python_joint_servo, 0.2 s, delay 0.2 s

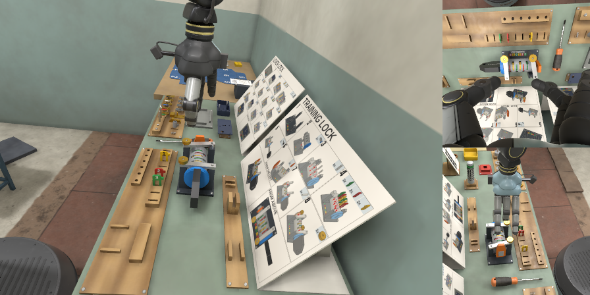R joints 14 31 19 102 -13 49 -63, 721 8 214, 1 0 -100, 27 96 0, 60, tips 0 -43 167, 30 125 157, 0 41 169, -30 124 157. Torso joints 518. Camera 637 -551 487, 24 80 -54, 97 -21 12
arm.servo_j([0.245, 0.542, 0.339, 1.775, -0.227, 0.857, -1.098])
arm.gripper.move(0.060)
arm.move_thumb(0.000, -0.043, 0.167)
arm.move_index(0.030, 0.125, 0.157)
arm.move_middle(0.000, 0.041, 0.169)
arm.move_ring(-0.030, 0.124, 0.157)
torso.move(0.518)

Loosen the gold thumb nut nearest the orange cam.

arm.servo_j([0.223, 0.553, 0.328, 1.783, -0.229, 0.837, -1.056])
arm.gripper.move(0.046)
arm.move_thumb(0.000, -0.034, 0.158)
arm.move_index(0.030, 0.124, 0.157)
arm.move_middle(0.000, 0.032, 0.160)
